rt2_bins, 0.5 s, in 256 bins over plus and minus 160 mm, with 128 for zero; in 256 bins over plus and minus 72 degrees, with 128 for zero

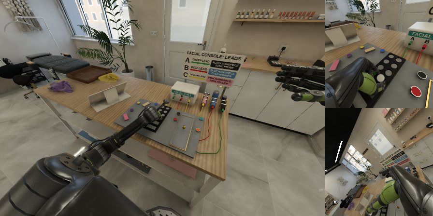R 430 -95 461, -2 99 -10, 99 3 10, 96, tips 15 -12 123, 21 106 124, 4 106 125, -13 107 122, -28 104 102. L 542 324 48, 45 -21 -87, -45 -89 -1, 12, tips 15 -28 124, 15 -67 125, 6 -44 65, -10 -42 59, -22 -41 53. Base. Camera 96 43 571, 66 38 -65, 50 -87 0

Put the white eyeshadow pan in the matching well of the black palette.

0 128 128 128 128 128 128 0 128 128 128 128 128 128 128 128 128 128 128 128 128 128 128 129 126 119 128 128 128 255 128 128 128 128 128 128 128 128 130 128 129 128 129 129 129 128 128 128
